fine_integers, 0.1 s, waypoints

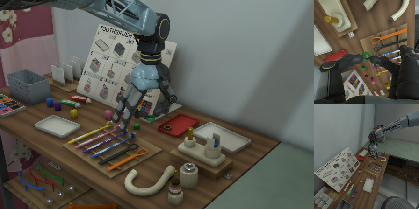R 754 -65 125, -1 1 -100, -100 0 1, 18, tips 0 -22 158, 30 99 175, 0 19 160, -30 99 175. Camera 347 -1058 683, 36 83 -44, 92 -40 0
75374,-6471,12496,22157,-22223,-245,1805,0,-2224,15817,3034,9944,17491,0,1911,16016,-3034,9910,17507

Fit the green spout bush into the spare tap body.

78939,-9966,13031,22209,-22196,55,317,0,-1299,15304,3034,9924,17502,0,437,15281,-3034,9896,17516
